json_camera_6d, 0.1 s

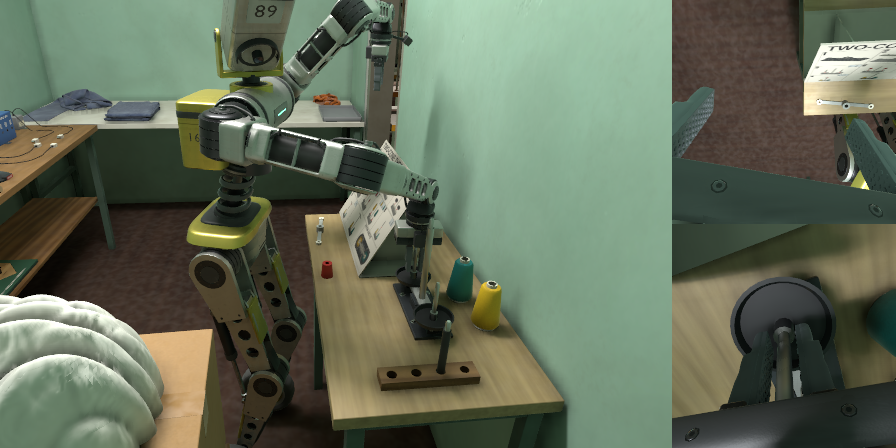R 200 107 1182, -2 90 44, 100 1 3, 20. L 138 -457 1508, -2 90 44, -15 43 -89, 110. Base. Camera 689, 2 -90 -44
{"right": {"position": [0.200, 0.107, 1.182], "rotation": [-0.024, -0.439, 0.898, 1.000, 0.008, 0.030], "gripper": 0.020}, "left": {"position": [0.138, -0.457, 1.508], "rotation": [0.988, 0.089, -0.129, -0.155, 0.434, -0.888], "gripper": 0.110}, "base": [0.000, 0.000, 0.000]}

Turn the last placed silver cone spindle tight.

{"right": {"position": [0.200, 0.107, 1.182], "rotation": [-0.024, -0.439, 0.898, 1.000, 0.008, 0.030], "gripper": 0.000}, "left": {"position": [0.138, -0.457, 1.508], "rotation": [0.988, 0.089, -0.128, -0.154, 0.434, -0.888], "gripper": 0.110}, "base": [0.000, 0.000, 0.000]}
